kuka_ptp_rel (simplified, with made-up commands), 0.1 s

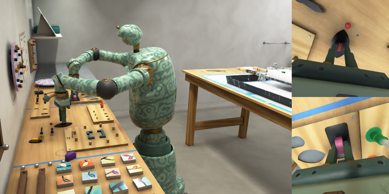R joints 112 29 -101 99 -115 98 -61, 521 -111 35, 1 0 -100, 98 18 0, 18. L joints 101 56 -88 99 123 -109 106, 537 306 30, 1 0 -100, 46 -89 0, 25. Torso joints 214. Base. Camera 303 1677 557, -14 -95 -28, -99 14 3

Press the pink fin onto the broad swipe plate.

R: GRIP(0.0)
L: PTP_REL {A1 -0.37, A2 0.05, A3 -0.02, A4 0.09, A5 -0.46, A6 0.40, A7 -0.16}
